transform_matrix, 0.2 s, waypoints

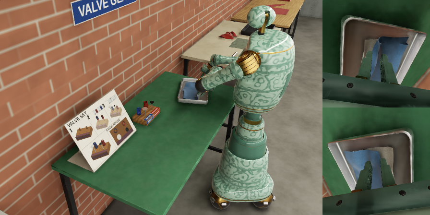R 472 -220 53, 44 15 -88, -83 -29 -47, 18. L 397 -10 53, 44 16 -88, 83 29 47, 18. Base. Camera -260 1781 1151, 41 -74 -54, -88 -48 0
right matrix: 0.329 -0.834 0.442 0.472 -0.944 -0.292 0.152 -0.220 0.002 -0.468 -0.884 0.053; gripper: 0.018
left matrix: -0.330 0.835 0.441 0.397 0.944 0.291 0.156 -0.010 0.002 0.467 -0.884 0.053; gripper: 0.018
base: 0.000 0.000 0.000

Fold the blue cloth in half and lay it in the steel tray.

right matrix: 0.329 -0.838 0.435 0.464 -0.944 -0.294 0.148 -0.224 0.004 -0.460 -0.888 0.085; gripper: 0.050
left matrix: -0.338 0.836 0.432 0.390 0.941 0.300 0.156 -0.011 0.001 0.460 -0.888 0.084; gripper: 0.050
